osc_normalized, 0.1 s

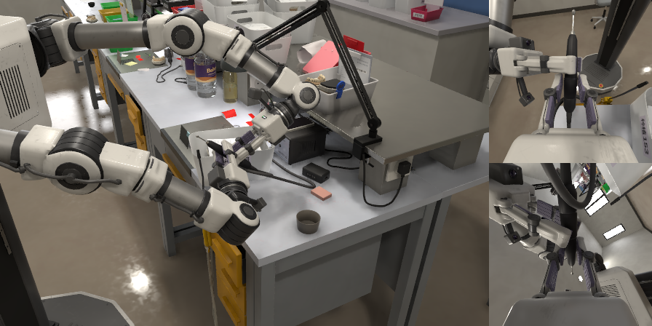R 573 173 231, -47 86 19, -65 -19 -73, 20. L 594 193 215, -59 -66 -47, -69 71 -14, 28. Camera 908 -651 738, -28 81 -52, 95 32 -1

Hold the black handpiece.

[0.000, 0.000, 0.000, 0.000, 0.000, 0.000, 1.00, 0.000, 0.000, 0.000, 0.000, 0.000, 0.000, 0.22]
